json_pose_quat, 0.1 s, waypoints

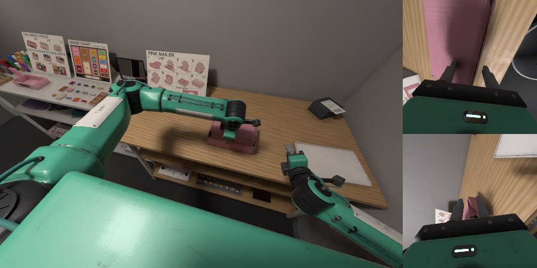R 496 -237 164, 94 2 -35, -31 -42 -85, 31. L 558 1 107, 29 0 -96, -96 1 -29, 63. Base. Camera 128 19 639, 60 17 -79, 27 -96 0
{"right": {"position": [0.496, -0.237, 0.164], "rotation": [0.315, -0.694, 0.438, -0.477], "gripper": 0.031}, "left": {"position": [0.558, 0.001, 0.107], "rotation": [0.102, -0.696, 0.703, -0.103], "gripper": 0.063}, "base": [0.000, 0.000, 0.000]}

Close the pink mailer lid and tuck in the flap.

{"right": {"position": [0.495, -0.245, 0.166], "rotation": [0.340, -0.677, 0.467, -0.456]}, "left": {"position": [0.554, 0.000, 0.091], "rotation": [0.054, -0.701, 0.709, -0.054], "gripper": 0.064}, "base": [0.000, 0.000, -0.001]}
